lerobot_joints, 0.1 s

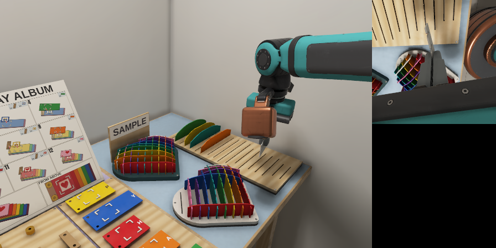R joints -24 -8 110 -2 77 -123, 535 206 125, 3 -2 -100, -54 -84 0, 1. Base. Camera -108 450 482, 90 -4 -44, -3 -100 3
{"j1.pos": -24.3, "j2.pos": -7.7, "j3.pos": 109.8, "j4.pos": -1.9, "j5.pos": 76.8, "j6.pos": -122.9, "grip.pos": 1, "forward.pos": 0.0, "left.pos": 0.0, "turn_left.pos": 0.0}

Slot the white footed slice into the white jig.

{"j1.pos": -31.8, "j2.pos": -8.0, "j3.pos": 110.3, "j4.pos": -2.2, "j5.pos": 75.8, "j6.pos": -124.8, "grip.pos": 0, "forward.pos": 0.1, "left.pos": 0.1, "turn_left.pos": 0.0}
